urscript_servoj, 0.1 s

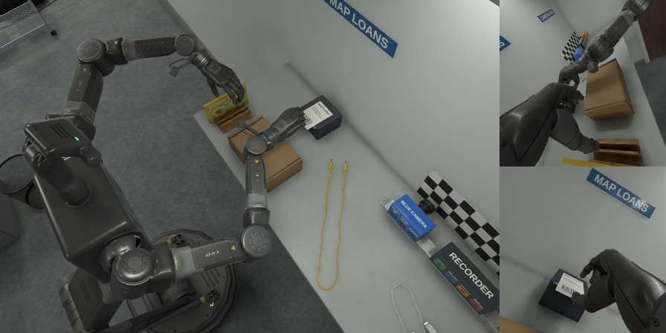R joints 66 15 -70 78 -14 -51 85, 707 4 123, 69 19 -70, 72 -2 70, 18, tips 15 23 124, 15 69 126, 7 44 74, -10 40 66, -21 39 60. L joints 106 53 -99 86 131 -53 -49, 544 192 183, 8 -20 -98, -34 91 -21, 83, tips 15 2 125, 21 -96 126, 4 -96 125, -13 -97 122, -27 -93 108. Torso joints 253. Base. Camera 232 -599 1185, 19 45 -87, 82 -56 -10
servoj([1.1598, 0.2580, -1.2150, 1.3603, -0.2400, -0.8847, 1.4780]) # right
rq_move(207) # right
set_thumb([0.015, 0.023, 0.124]) # right
set_index([0.015, 0.069, 0.126]) # right
set_middle([0.007, 0.044, 0.074]) # right
set_ring([-0.010, 0.040, 0.066]) # right
set_little([-0.021, 0.039, 0.060]) # right
servoj([1.8431, 0.9328, -1.7316, 1.5049, 2.2935, -0.9259, -0.8566]) # left
rq_move(34) # left
set_thumb([0.015, 0.002, 0.125]) # left
set_index([0.021, -0.096, 0.126]) # left
set_middle([0.004, -0.096, 0.125]) # left
set_ring([-0.013, -0.097, 0.122]) # left
set_little([-0.027, -0.093, 0.108]) # left
set_torso([0.253])
set_base([0.000, 0.000, 0.0000])

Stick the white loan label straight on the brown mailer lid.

servoj([1.1341, 0.2266, -1.2102, 1.2664, -0.2975, -0.8217, 1.5158]) # right
rq_move(206) # right
set_thumb([0.015, 0.023, 0.125]) # right
set_index([0.015, 0.070, 0.126]) # right
set_ring([-0.010, 0.040, 0.065]) # right
set_index([0.021, -0.095, 0.126]) # left
set_ring([-0.013, -0.096, 0.122]) # left
set_little([-0.028, -0.097, 0.106]) # left
